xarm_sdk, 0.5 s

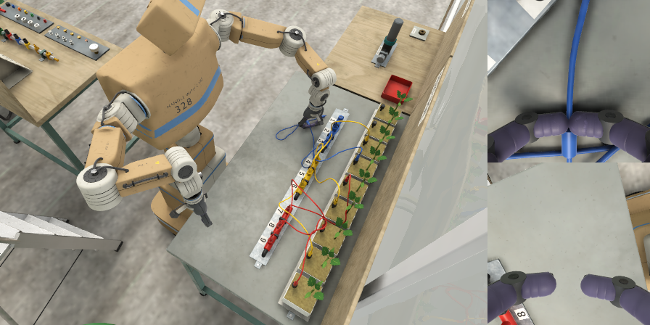R 362 -331 1040, 7 0 -100, -94 34 -7, 18, tips 0 -18 130, 0 17 130. L 453 357 848, 0 0 -100, -64 -77 0, 0, tips 0 8 128, 0 -8 129. Base. Camera 712 -609 2083, -28 44 -85, 84 55 0
right.set_servo_cartesian([362.1, -331.4, 1040.1, -176.1, 1.1, -110.0])
right.set_gripper_position(120)
right.move_thumb(0.0, -17.7, 129.9)
right.move_index(0.0, 16.7, 130.2)
left.set_servo_cartesian([453.4, 357.4, 847.6, 179.9, 0.1, -39.7])
left.set_gripper_position(0)
left.move_thumb(0.0, 8.1, 128.0)
left.move_index(0.0, -7.6, 128.9)
base.move(0.0, 0.0, 0.0)

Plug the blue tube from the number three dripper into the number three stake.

right.set_servo_cartesian([362.4, -331.5, 1039.9, -176.1, 1.1, -110.0])
right.set_gripper_position(121)
right.move_thumb(0.0, -18.0, 129.6)
right.move_index(0.0, 17.1, 130.0)
left.set_servo_cartesian([452.1, 355.9, 883.5, 180.8, -5.4, -38.4])
left.move_thumb(0.0, 6.0, 127.7)
left.move_index(0.0, -1.7, 127.2)
base.move(-0.1, -0.1, 0.0)
